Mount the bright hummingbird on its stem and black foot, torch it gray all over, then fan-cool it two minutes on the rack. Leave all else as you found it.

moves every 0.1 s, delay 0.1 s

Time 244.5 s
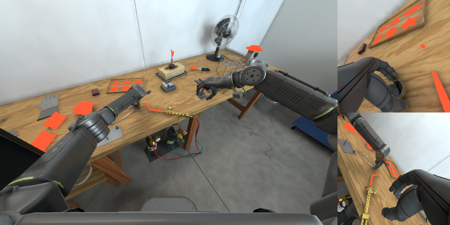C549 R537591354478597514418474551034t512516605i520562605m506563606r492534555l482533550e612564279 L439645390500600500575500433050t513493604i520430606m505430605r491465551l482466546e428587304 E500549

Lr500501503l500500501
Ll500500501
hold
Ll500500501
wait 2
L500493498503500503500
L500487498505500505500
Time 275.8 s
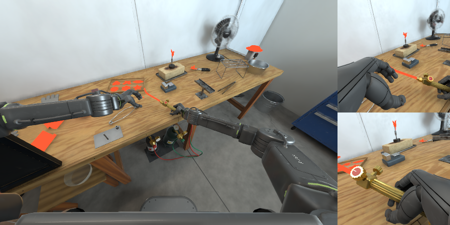C549 R501638373424561522528500596000t507516603i515527592m504524578r493518562l484522567e584594294 L461599352552581527520519404035t513484604i520436605m505437605r492466556l482467550e380554278 E500549

hold
hold
hold
hold
hold
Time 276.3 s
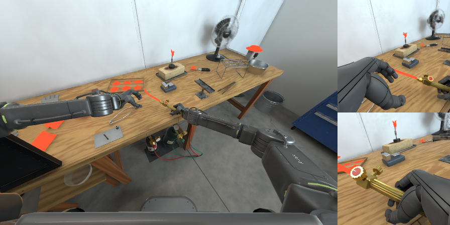C549 R501638373424561522528500596000t507516603i515527592m504524578r493518562l484522567e584594294 L461599352552581527520519404035t513484604i520436605m505437605r492466556l482467550e380554278 E500549

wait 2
R500498499499500498500
R500498499499500496500
R500498499498500492500
R501499499497500488500e495483513
R501499499496500485500
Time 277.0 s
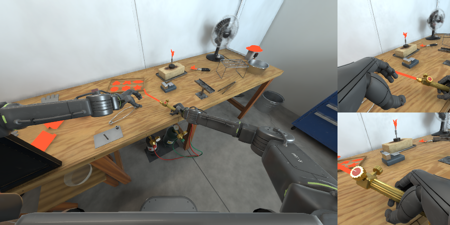C549 R501638373427565521528500596000t507516603i515527591m504524578r493518562l484522567e583593295 L461599352552581527520519404035t513484604i520436605m505437605r492466556l482467550e380554278 E500549

R501499498495500484500
R500499498494500483500e489477517
R500499498494500483500
R500499499494500482500
R501499499495500482500
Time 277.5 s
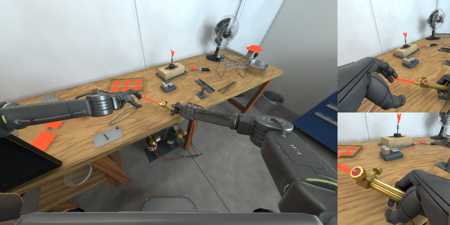C549 R501639373444582516528500596000t507516603i515527591m504524578r493518562l484522567e579584301 L461599352552581527520519404035t513484604i520436605m505437605r492466556l482467550e380554278 E500549

R500499499495500482500
R501499499495500482500e480483514
R500499499495500482500
R500499498494500482500
R500499499494500482500
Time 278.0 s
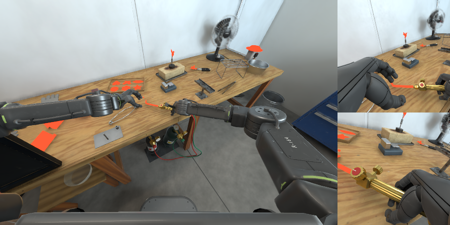C549 R502640373463592511528500596000t507516603i515526591m504524578r493518562l484522567e574579305 L461599352552581527520519404035t513484604i520436605m505437605r492466556l482467550e380554278 E500549

R500499499495500482500
R500500499495500482500t496501499i499498498
R500500499495500482500i498496496r500500494
R500500499495500483500i498495495r500500493
R500500498496500486500i498496495l502502500
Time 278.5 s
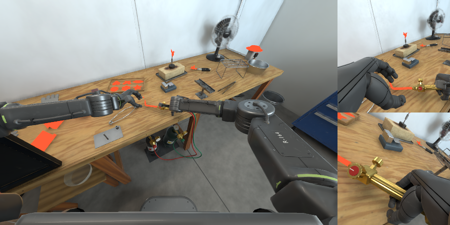C549 R502641373485599505528500596000t504517602i514524588m504524578r493518559l484522567e566576309 L461599352552581527520519404035t513484604i520436605m505437605r492466556l482467550e380554278 E500549

R500499498497500489500i498497495r500500494
Ri498497496r500500494l503501500
R501499499i497495493l503501500
Rr499500494
Rl503501499
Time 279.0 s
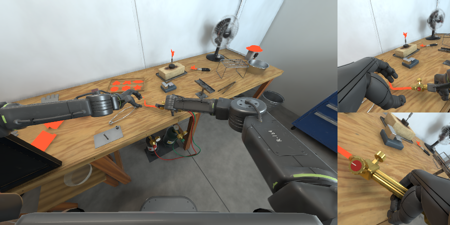C549 R503642372497600501528499596000t503517602i511520583m504523576r493519555l485523567e560575310 L461599352552581527520519404035t513484604i520436605m505437605r492466556l482467550e380554278 E500549

hold
hold
R501499499t500497501i501500498m501504500r500502496l501503499
Rt501502501i504506502m501500494r500506503l502500495
Rm500500494r500506503
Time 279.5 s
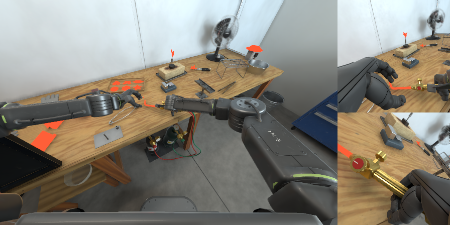C549 R503642372497600501528499596000t503516602i512519582m505524575r493520554l484524565e560575310 L461599352552581527520519404035t513484604i520436605m505437605r492466556l482467550e380554278 E500549

Rt501502501i504506502m500499493r500506503
Ri503507502m500501495r499506502
Ri502506501m500502496r499506502
Ri501503498m500502495r498505500
Ri500499497m500502496
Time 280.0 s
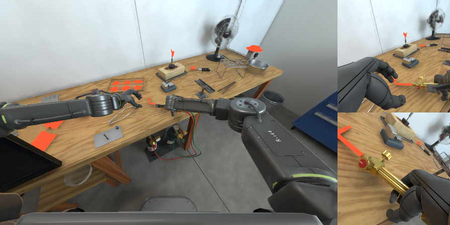C549 R503642372497600501528500596000t504518603i517531585m505525565r493526561l485524563e560575310 L461599352552581527520519404035t513484604i520436605m505437605r492466556l482467550e380554278 E500549

hold
Rt496501500m500502496
Rt496501499m500502495
Rm500502495
Rm500502495
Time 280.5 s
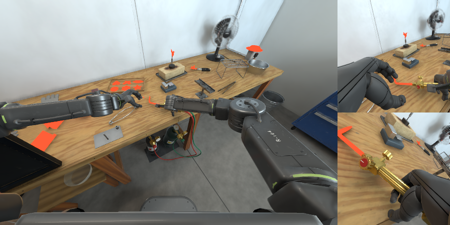C549 R503642372497600501528500596000t501519603i517531583m505528561r492527560l485524562e559575310 L461599352552581527520519404035t513484604i520436605m505437605r492466556l482467550e380554278 E500549

Rm500502495
Rm500502495
hold
R501497498
R501496498
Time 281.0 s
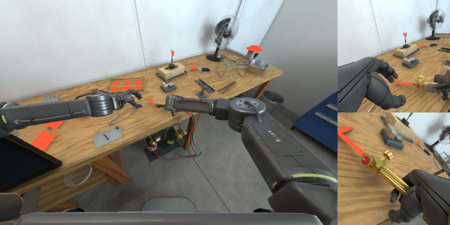C549 R503642372497600501528500596000t500519602i517531583m505529558r492527560l485523562e559575310 L461599352552581527520519404035t513484604i520436605m505437605r492466556l482467550e380554278 E500549

hold
hold
hold
hold
Rt493485499i499495491m500504498r500500491l502501495
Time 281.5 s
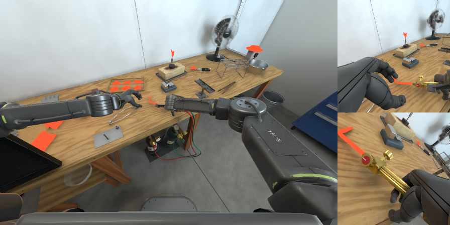C549 R503642372497600501528500596000t500519602i517531583m505528558r492528560l485523562e560575310 L461599352552581527520519404035t513484604i520436605m505437605r492466556l482467550e380554278 E500549

Rm500504499
Rt494488499m499505500
Ri499497498m499506501r500501495l501500499
Ri499498500
Rm499506502
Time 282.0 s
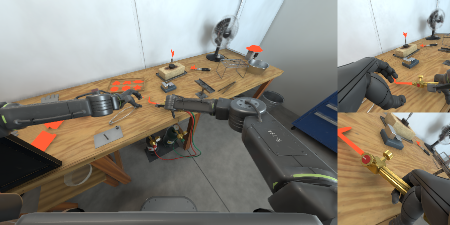C549 R503642372497600501528500596012t493504602i517528578m504529558r493526555l484524558e560575310 L461599352552581527520519404035t513484604i520436605m505437605r492466556l482467550e380554278 E500549

Rl502500500
hold
hold
Rt498504499i500497492m501503496r499503497l501502497
Rt502516499i499496491m502502495l501501495
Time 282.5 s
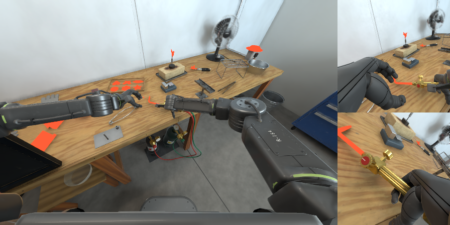C549 R503642372497600501528500596013t493504602i517529579m504529559r493526555l485524559e560575310 L461599352552581527520519404035t513484604i520436605m505437605r492466556l482467550e380554278 E500549

Ri499496494
Ri499497498
Rt501504500i500498499r499504498l502500498
Rm501503497r500504499
Ri500498497
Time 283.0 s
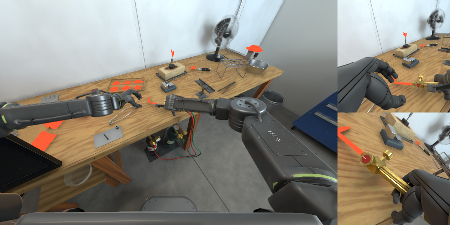C549 R503642372497600501528500596000t495520601i516528575m506529556r492526554l484524556e560575310 L461599352552581527520519404035t513484604i520436605m505437605r492466556l482467550e380554278 E500549

Ri499498496r499505500
hold
hold
R501495499501500502500 L496502502499497502500t500507500i500494500m500494500
R501491499502500504500 L489506505497494505500t500512500i500489500m500488500
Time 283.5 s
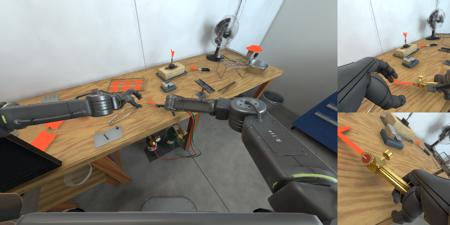C549 R503642372497600501528500596000t495520601i516528574m506529555r493526554l485524556e560575310 L461599352552581527520519404036t513485604i520436605m505436605r492466556l482467550e380554278 E500549

R502486499503500507500 L480511510494489508500t500516500i500485500m500485500
R502483499503500510500 L473516514492486511500m500489500
R502484499505500510500 L469519517490483512500i500495500
R501485499506500509500 L466520519490482514500t500502500
R498489500509499506500 L465521519489481514500e514494518
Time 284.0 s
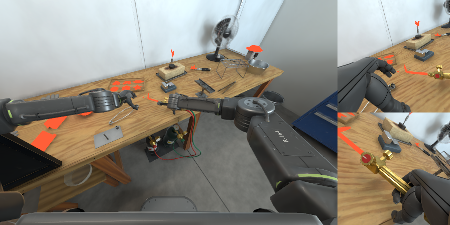C549 R503638372487599505528499596000t495520601i516528574m506529555r493526554l485524556e564574309 L452605357539588526533513407069t513501604i520420605m505420605r492466556l482467550e382553280 E500549

R497493500511499503500 L464521519489481514500e518495521
R495496500512499501500 L464521519489481514500e518496521
R495498500513499501500 L464521520490481515500e521498523
R495499500513499501500 L465520520490481515500
R495500501514499501500e498508498 L465521520490481515500
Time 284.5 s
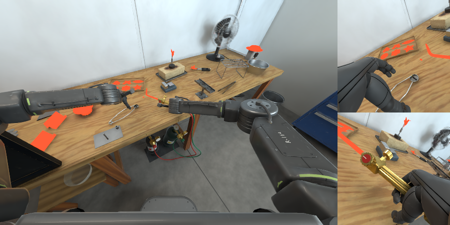C549 R501636373483597519527486595000t495520601i516528574m506529555r493526554l485524556e567575308 L437613365516597519554508416069t513502604i520420605m505420605r492466556l482467550e387551287 E500549

R495500501514499501500e497507498 L466521520490481514500
R495500500514499501500e496509498 L467524519490482514500
R495500500513499500500e495510498 L473532515492486511500
R495500500513499500500e495510498 L480539510495490508500
R495500500511499500500e494508499 L489540505
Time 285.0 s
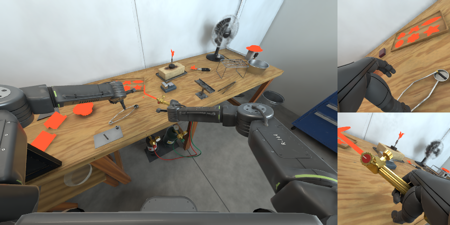C549 R499636375482592535526470592000t495520601i516528574m507529555r493526554l485524556e567578307 L424624372496600508570508429069t513502604i520420605m505420605r492466556l482467550e396553295 E500549

R496500500509500501500e494507499 L495536502499497502500
R498499499506500501500e497505499 L499525500
hold
hold
hold
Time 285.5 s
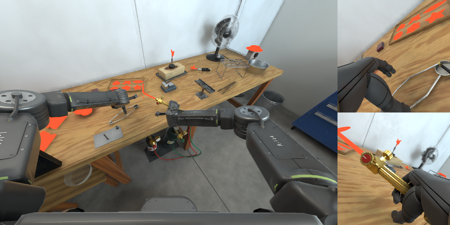C549 R497637375482588544526461588000t495520601i516528574m507529555r493526554l485524556e565581307 L422635373494600505573508432069t513502604i520420605m505420605r492466556l482467550e401559299 E500549

hold
L500499498
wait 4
R501498499
R501499499 L500498499
hold
hold
hold
